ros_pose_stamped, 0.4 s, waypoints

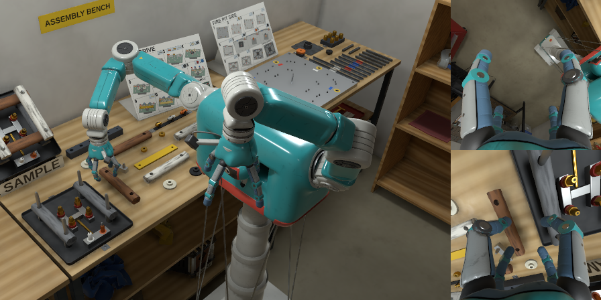R 330 -430 125, 0 7 -100, 43 -90 -6, 65, tips 0 -39 123, 39 0 123, 0 39 123, -39 0 123. L 433 236 576, 0 0 -100, 0 -100 0, 126, tips 0 73 123, 73 0 123, 0 -73 123, -73 0 123. Base. Camera 1003 703 1240, -59 -52 -62, -69 72 6
right_pose: {position: {x: 0.3300, y: -0.4298, z: 0.1251}, orientation: {x: -0.974, y: -0.222, z: -0.008, w: 0.035}}
right_gripper: {position: 0.0649}
right_thumb: {thumb_x: 0.0000, thumb_y: -0.0392, thumb_z: 0.1233}
right_index: {index_x: 0.0393, index_y: 0.0000, index_z: 0.1234}
right_middle: {middle_x: 0.0000, middle_y: 0.0391, middle_z: 0.1229}
right_ring: {ring_x: -0.0388, ring_y: 0.0000, ring_z: 0.1230}
left_pose: {position: {x: 0.4329, y: 0.2359, z: 0.5762}, orientation: {x: 1.000, y: 0.000, z: 0.002, w: 0.001}}
left_gripper: {position: 0.1261}
left_thumb: {thumb_x: 0.0000, thumb_y: 0.0727, thumb_z: 0.1231}
left_index: {index_x: 0.0728, index_y: 0.0000, index_z: 0.1231}
left_middle: {middle_x: 0.0000, middle_y: -0.0728, middle_z: 0.1231}
left_ring: {ring_x: -0.0728, ring_y: 0.0000, ring_z: 0.1231}
base: {forward: 0.0000, left: 0.0000, turn_left: 0.000}

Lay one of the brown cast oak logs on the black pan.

right_pose: {position: {x: 0.2442, y: -0.5005, z: 0.1304}, orientation: {x: -1.000, y: 0.007, z: 0.003, w: 0.022}}
right_gripper: {position: 0.0656}
right_index: {index_x: 0.0401, index_y: 0.0000, index_z: 0.1235}
right_middle: {middle_x: 0.0000, middle_y: 0.0394, middle_z: 0.1229}
right_ring: {ring_x: -0.0398, ring_y: 0.0000, ring_z: 0.1230}
left_pose: {position: {x: 0.4332, y: 0.2363, z: 0.5761}, orientation: {x: 1.000, y: 0.000, z: 0.002, w: 0.001}}
